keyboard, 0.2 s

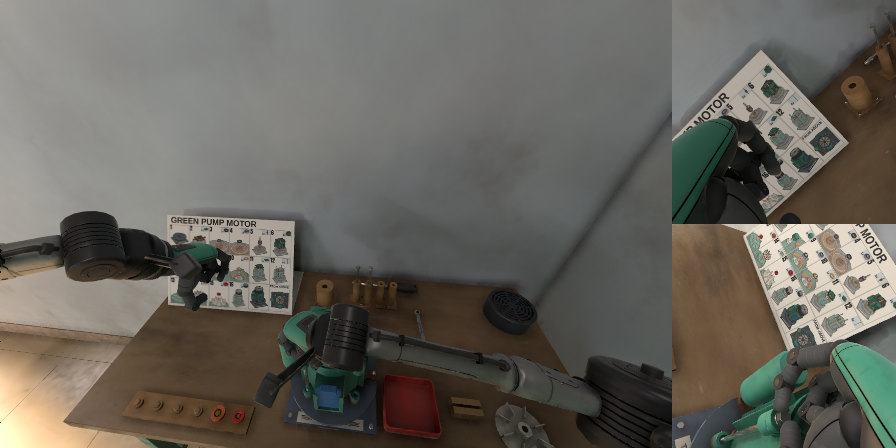R -62 481 245, 1 100 0, -62 0 78, 0, tips 11 38 106, 25 55 107, 7 45 76, -10 41 69, -21 39 62. L -237 375 319, 1 100 1, -26 1 -97, 21, tips 17 -22 106, 17 -72 107, 7 -43 74, -10 -40 66, -21 -39 60. Base. Camera 692, 0 57 82, 100 0 0

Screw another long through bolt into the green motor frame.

R> thumb 1 -1 0
